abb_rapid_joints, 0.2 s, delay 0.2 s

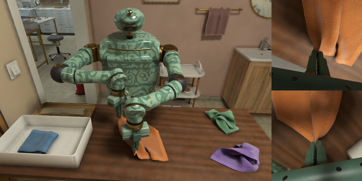R joints 98 20 -90 110 122 -109 70, 417 -31 101, 3 1 -100, 82 -58 2, 4. L joints 90 8 -81 57 112 -110 -81, 610 64 67, 5 0 -100, -27 96 -1, 4. Torso joints 296. Base. Camera 1153 99 686, -86 -5 -51, -6 100 0
T_ROB_R: MoveAbsJ [98.3,19.8,-90.2,109.5,122.3,-108.8,69.9], vmax, fine, tool0;
T_ROB_R: g_MoveTo 4.0;
T_ROB_L: MoveAbsJ [90.3,8.4,-80.9,57.5,111.8,-109.8,-81.0], vmax, fine, tool0;
T_ROB_L: g_MoveTo 4.0;
Set_torso [295.5];
Set_base [0.0,0.0,0.0];

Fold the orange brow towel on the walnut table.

T_ROB_R: MoveAbsJ [100.1,24.0,-87.6,109.8,124.3,-112.1,59.5], vmax, fine, tool0;
T_ROB_R: g_MoveTo 1.4;
T_ROB_L: MoveAbsJ [96.7,14.3,-83.0,66.1,118.7,-112.6,-59.3], vmax, fine, tool0;
T_ROB_L: g_MoveTo 1.5;
Set_base [0.0,-0.1,0.0];
